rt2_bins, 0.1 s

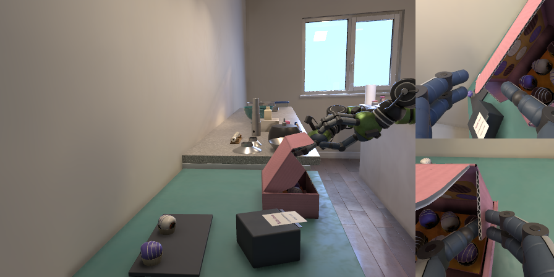R 558 -102 133, 84 24 -50, 27 -96 0, 0, tips 0 -9 145, 12 8 146, -12 8 145. L 476 63 227, 97 5 -24, -19 -45 -87, 40, tips 0 29 145, 12 -28 146, -12 -28 146. Base. Camera 608 979 394, 22 -96 -18, -98 -21 -4

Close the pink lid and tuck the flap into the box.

0 128 128 128 128 128 128 254 128 128 128 128 128 128 128 128 128 128 121 129 141 124 126 174 128 128 128 128 128 128 128 128 128 128 128 128
